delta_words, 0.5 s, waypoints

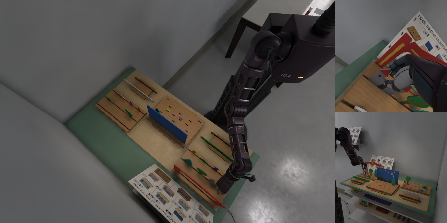R 277 992 32, -4 100 -3, -64 -5 -77, 17, tips 13 24 104, 20 54 106, 5 54 105, -8 33 56, -18 33 50. Base. Camera 1953, 0 90 43, 100 0 0

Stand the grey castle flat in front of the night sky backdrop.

R down 25 tipaway 0 close 17t500508500i499488499m500491500r500500500l500500500 B500501500
